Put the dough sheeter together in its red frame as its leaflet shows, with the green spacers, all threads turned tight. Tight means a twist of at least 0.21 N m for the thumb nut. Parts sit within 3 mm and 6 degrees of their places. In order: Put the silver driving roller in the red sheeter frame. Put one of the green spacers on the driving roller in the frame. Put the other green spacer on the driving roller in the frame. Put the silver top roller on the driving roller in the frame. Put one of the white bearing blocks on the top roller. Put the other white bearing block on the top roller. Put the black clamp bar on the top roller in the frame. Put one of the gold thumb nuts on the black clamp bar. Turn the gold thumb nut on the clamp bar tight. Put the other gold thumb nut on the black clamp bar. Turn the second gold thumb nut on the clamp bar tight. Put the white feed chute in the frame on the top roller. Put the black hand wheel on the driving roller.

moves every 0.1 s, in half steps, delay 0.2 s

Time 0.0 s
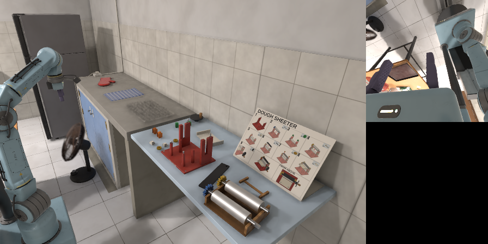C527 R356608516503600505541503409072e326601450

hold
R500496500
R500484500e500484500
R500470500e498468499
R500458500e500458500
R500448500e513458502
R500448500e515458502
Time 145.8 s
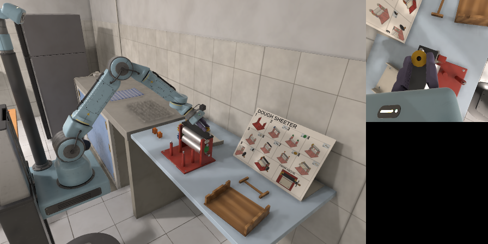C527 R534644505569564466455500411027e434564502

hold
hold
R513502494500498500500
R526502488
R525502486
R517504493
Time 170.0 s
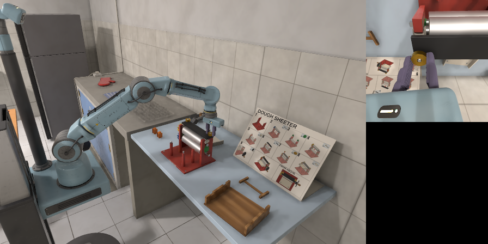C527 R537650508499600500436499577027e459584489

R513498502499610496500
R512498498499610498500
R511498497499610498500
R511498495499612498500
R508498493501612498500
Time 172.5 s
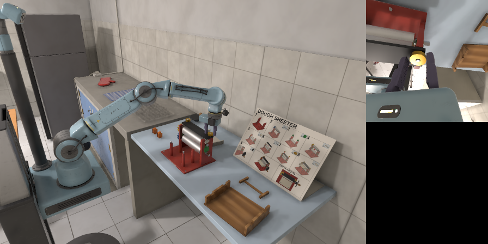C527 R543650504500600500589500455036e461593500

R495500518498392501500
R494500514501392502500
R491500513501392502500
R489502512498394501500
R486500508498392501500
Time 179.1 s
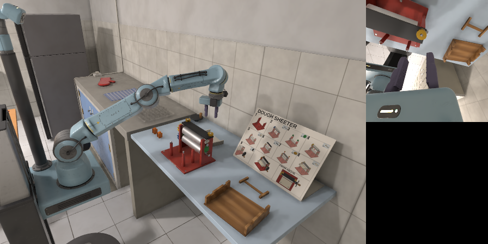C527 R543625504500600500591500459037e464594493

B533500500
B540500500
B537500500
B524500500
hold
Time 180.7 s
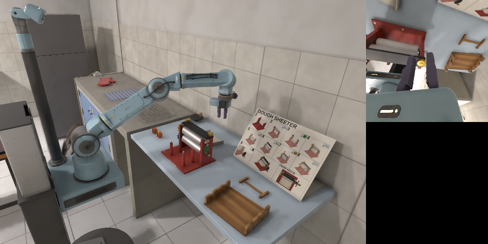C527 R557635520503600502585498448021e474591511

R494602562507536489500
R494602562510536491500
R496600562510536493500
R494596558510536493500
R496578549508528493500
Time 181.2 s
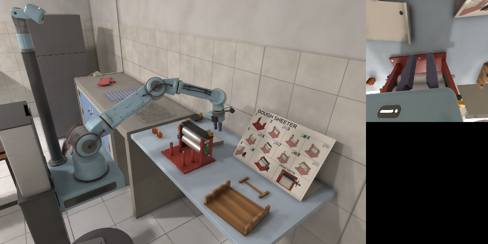C527 R556663537512599506562497422021e469596526

R498556534507520496500
R499530519505510496500
hold
hold
R499500498500500500500
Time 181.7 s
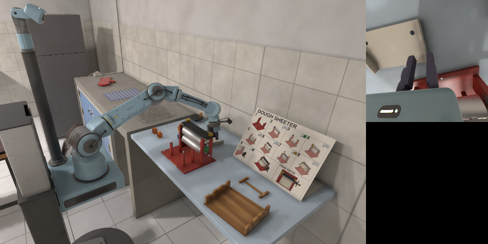C527 R555681548518598509543500410021e467605534

R500502500
R502512501
R504526501500502500500
R507536502
R506536505
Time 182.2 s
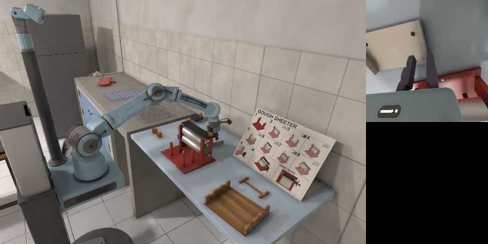C527 R555683548519598509542500409021e468605534

R504534505
R503530503
R503516503
R501504502
hold
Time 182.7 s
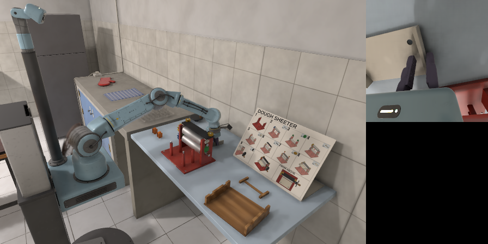C527 R556692549519598509542500409021e470612535

hold
R500500500500500500478
hold
hold
hold
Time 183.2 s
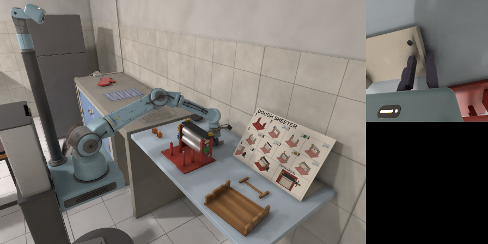C527 R556692549519598509542500409017e470612535

hold
hold
hold
R500492500
R500484500
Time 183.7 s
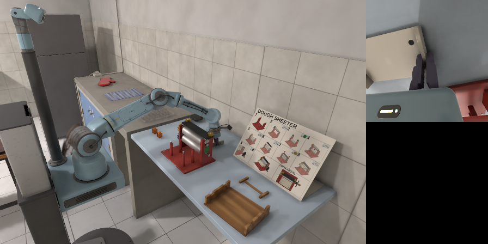C527 R556692549519598509542500409005e470612535

R500474500
R500470500
R500472500
R500478500
R500490500
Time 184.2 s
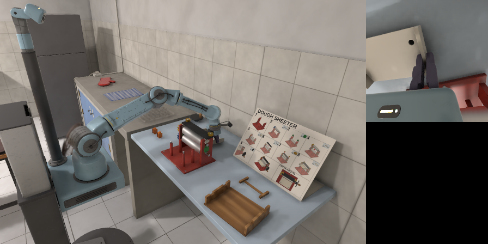C527 R557686549519598509542500409005e469610535

R500496500
hold
hold
R499468498498492501500
R498432499494482500500
R495396497491474498500
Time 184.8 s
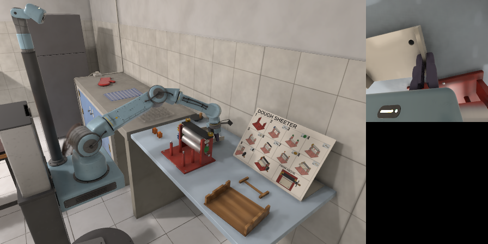C527 R556684549519598509542500409005e469608535

R493382498487468500500
R490372495485464500500
R488372493485464498500
R483374493485462498500
R476376490484458501500
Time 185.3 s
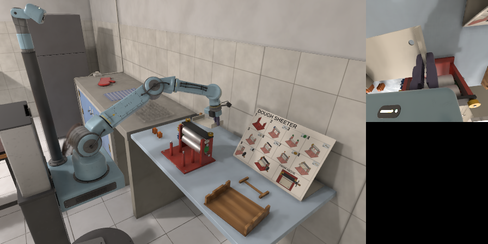C527 R555654548518598504566490426005e465596531

R464378486482452503500
R452388479480448504500
R431414473478444504500
R413448468479442506500
R399476463480440510500
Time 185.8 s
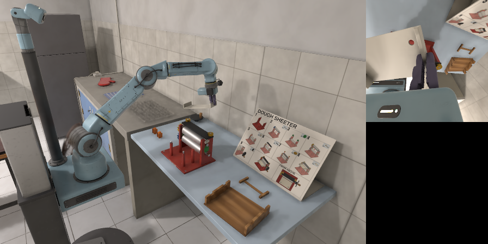C527 R546623544519598496591481463005e458581526

R399494461481440514500
R399502461482440516500
R399502463484440517500
R404502464485440519500
R409502469487438520500
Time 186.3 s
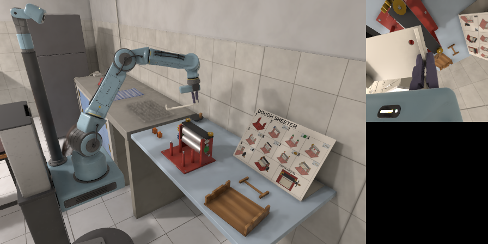C527 R519618535514598488597489521005e435560519

R419508472489440520500
R427514474491440519500
R437524479494438521500
R449532484496440520500
R461542487499440519500
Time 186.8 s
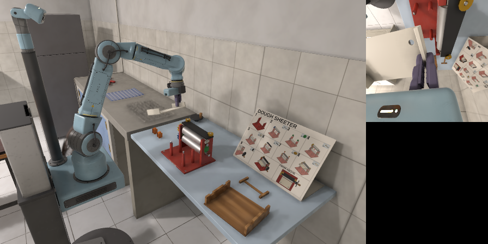C527 R497620527506599485570507571005e421548506

R468548491501438518500
R477556492503438518500
R484560496503440518500
R489564499505440517500
R494568500507440517500
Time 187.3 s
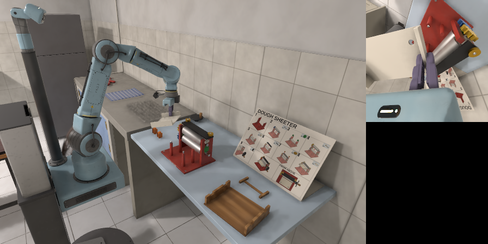C527 R488633524497599487518513598005e420547502

R496570499508440519500
R496568499508442519500
R501572502507444517500
R506570507504452513500
R516560512502470508500
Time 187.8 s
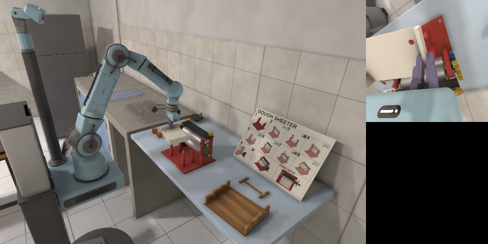C527 R486652524487599490461504592005e431551504

R521544515501488502500
R516524510500496500500
hold
hold
hold
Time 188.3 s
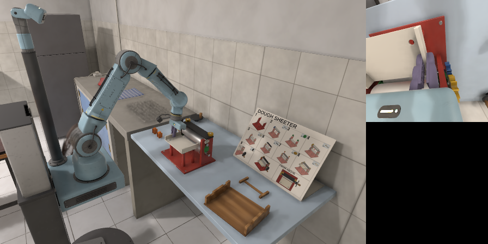C527 R490664527484598489444500583005e442559509

R499496504499502502500
R498492509497502505500
hold
R501498502
hold
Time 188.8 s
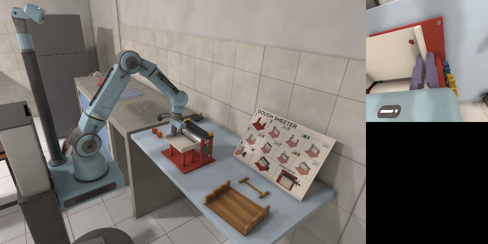C527 R490663528482598488444499583005e442559510

hold
R503500503
R506502507
R506508507
R502514501
R500516500
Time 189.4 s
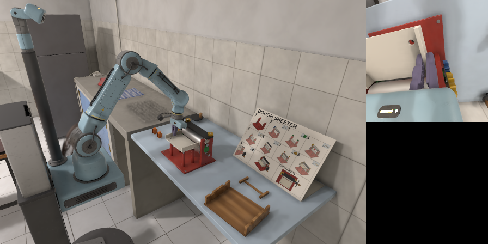C527 R491663529482598488444499583005e443559510

R500516500
R500518500
R500518500
R500510500
hold
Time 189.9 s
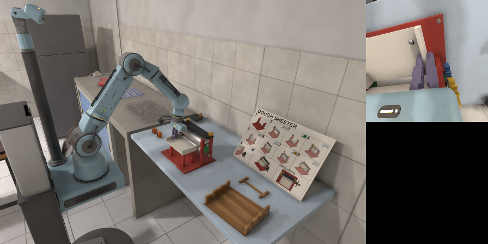C527 R491668529482598488444499583005e445561512

R500502500499500502500
hold
hold
R500502500498500501532
hold
hold
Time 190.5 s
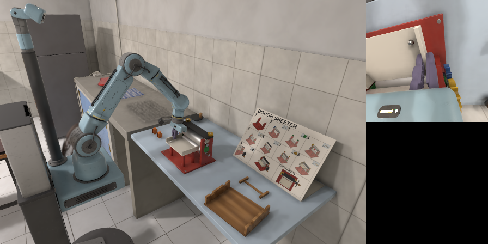C527 R491668529482598489444499583005e445562512

hold
hold
hold
R501498502
R501474504
R503444510499504502500
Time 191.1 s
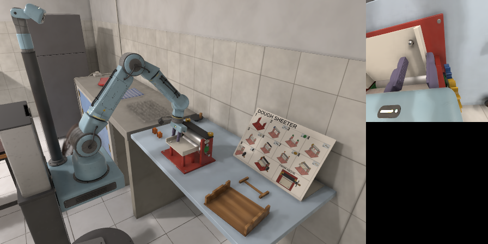C527 R491668529482598489444499583038e445562512

R507418523500526508500
R514406540500550513500
R519406551499570519500
R520408559500582521500
R524412566501586523500
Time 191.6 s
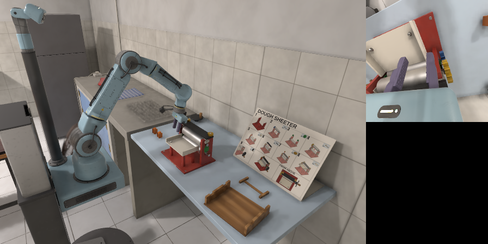C527 R493652534475596492461497592038e442559510

R526418572502586522500
R530428581504586522500
R535440588506584521500
R542458600510582520500e517532537
R550476610513580517500
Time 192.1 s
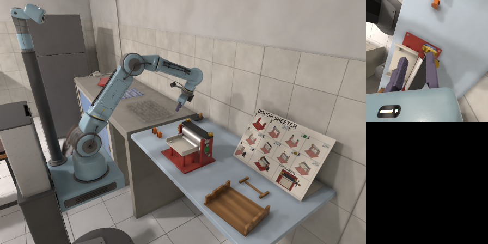C527 R500629552460590520538496592038e446563513

R555490621515576514500
R559496626516574510500
R561500628517570507500
R561504628518566503500
R560530618517560501500
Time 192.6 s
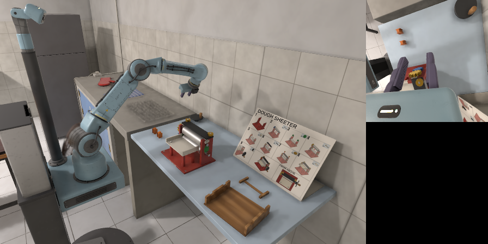C527 R514622581475580554590499544038e450573525

R552558605516554499500
R548582590514548498500
R542592577512542498500
R537600568512538498500
R533604561510534497500
